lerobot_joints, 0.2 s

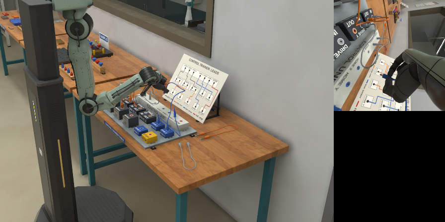R joints 31 -3 128 54 -91 -109, 530 -59 176, 74 -8 -66, 16 98 7, 0, tips 23 42 129, 26 66 131, 8 54 75, -13 51 68. Torso joints 615. Base. Camera -587 -1844 1078, 48 76 -44, 85 -53 1
{"j1.pos": 31.3, "j2.pos": -3.1, "j3.pos": 127.9, "j4.pos": 54.4, "j5.pos": -91.1, "j6.pos": -108.7, "grip.pos": 0, "thumb_x.pos": 23.4, "thumb_y.pos": 42.0, "thumb_z.pos": 128.8, "index_x.pos": 25.5, "index_y.pos": 66.3, "index_z.pos": 131.5, "middle_x.pos": 8.3, "middle_y.pos": 54.2, "middle_z.pos": 75.5, "ring_x.pos": -13.4, "ring_y.pos": 51.3, "ring_z.pos": 67.6, "t1.pos": 614.8, "forward.pos": 0.0, "left.pos": 0.0, "turn_left.pos": 0.0}

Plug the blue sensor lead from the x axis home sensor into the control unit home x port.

{"j1.pos": 31.9, "j2.pos": -3.6, "j3.pos": 125.8, "j4.pos": 58.6, "j5.pos": -91.6, "j6.pos": -118.5, "grip.pos": 0, "thumb_x.pos": 25.2, "thumb_y.pos": 58.0, "thumb_z.pos": 119.8, "index_x.pos": 27.9, "index_y.pos": 50.9, "index_z.pos": 121.6, "middle_x.pos": 8.3, "middle_y.pos": 54.0, "middle_z.pos": 75.7, "ring_x.pos": -13.4, "ring_y.pos": 51.3, "ring_z.pos": 67.7, "t1.pos": 614.8, "forward.pos": 0.0, "left.pos": 0.0, "turn_left.pos": 0.0}
